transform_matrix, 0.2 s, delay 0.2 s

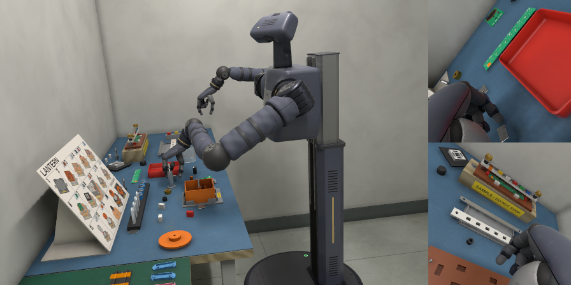R 340 -490 191, 0 0 -100, 98 -17 0, 20, tips 15 23 124, 15 72 125, 6 44 74, -10 40 66, -21 39 59. L 521 -27 29, 3 14 -99, -98 18 0, 20, tips 15 -23 125, 15 -71 126, 6 -44 74, -10 -40 66, -21 -39 60. Base. Camera 432 1473 555, -6 -96 -26, -99 8 -9
right matrix: 0.173 0.985 -0.001 0.340 0.985 -0.173 0.002 -0.490 0.002 -0.001 -1.000 0.191; gripper: 0.020; thumb: 0.015 0.023 0.124; index: 0.015 0.072 0.125; middle: 0.006 0.044 0.074; ring: -0.010 0.040 0.066; little: -0.021 0.039 0.059
left matrix: -0.176 -0.984 0.026 0.521 -0.975 0.178 0.136 -0.027 -0.139 -0.002 -0.990 0.029; gripper: 0.020; thumb: 0.015 -0.023 0.125; index: 0.015 -0.071 0.126; middle: 0.006 -0.044 0.074; ring: -0.010 -0.040 0.066; little: -0.021 -0.039 0.060
base: 0.000 0.000 0.000

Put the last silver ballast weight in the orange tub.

right matrix: 0.173 0.985 -0.002 0.340 0.985 -0.173 0.002 -0.490 0.001 -0.002 -1.000 0.192; index: 0.015 0.071 0.125; ring: -0.010 0.041 0.066; little: -0.022 0.039 0.059
left matrix: -0.176 -0.984 0.026 0.521 -0.974 0.178 0.137 -0.027 -0.139 -0.002 -0.990 0.028; gripper: 0.000; thumb: 0.016 -0.037 0.122; index: 0.017 -0.056 0.123; middle: 0.006 -0.044 0.072; ring: -0.010 -0.040 0.064; little: -0.021 -0.039 0.058
base: 0.000 0.000 -0.001
